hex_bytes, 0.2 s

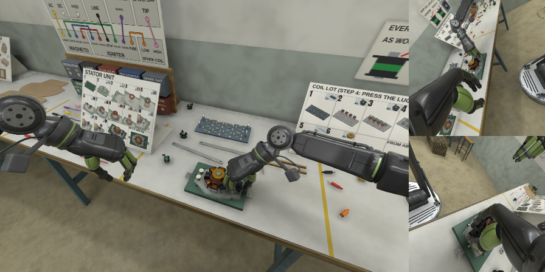R 109 521 332, 0 100 1, -98 0 -18, 22, tips 15 21 124, 23 56 125, 6 61 126, -10 40 66, -22 39 60. L -218 377 277, -1 100 -1, -96 -1 -27, 24, tips 15 -27 124, 24 -66 125, 6 -66 126, -10 -41 66, -21 -39 60. Base. Head 6 41. Camera 1383, 0 66 75, 100 0 0

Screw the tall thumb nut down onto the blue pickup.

7F77FF7FE809804BEFD017FD8177FE8007EA801800800800800800800800800800800800800800800800C06800800800800800800800800800800800800800800800800800800800800
